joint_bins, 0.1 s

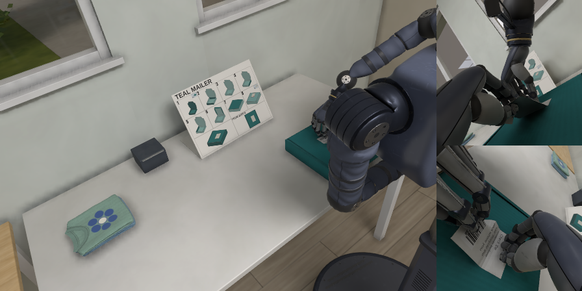R joints 86 29 -123 93 125 -28 -64, 452 -42 76, 0 0 -100, -15 99 0, 2, tips 15 38 125, 21 55 126, 4 56 126, -12 56 122, -27 59 110. L joints 8 -6 -83 79 -87 -104 92, 374 -62 104, 78 33 -52, -49 -18 -85, 0, tips 15 -41 124, 22 -51 125, 4 -55 125, -12 -48 121, -28 -51 109. Torso joints 785. Base. Camera -322 664 902, 74 -24 -63, -41 -90 -14

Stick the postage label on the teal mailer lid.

127 128 128 127 128 128 128 8 128 128 128 128 128 128 128 128 128 128 128 128 128 128 128 128 128 128 128 128 128 128 0 128 128 128 128 128 128 128 128 128 128 128 128 128 128 128 128 128 128 128
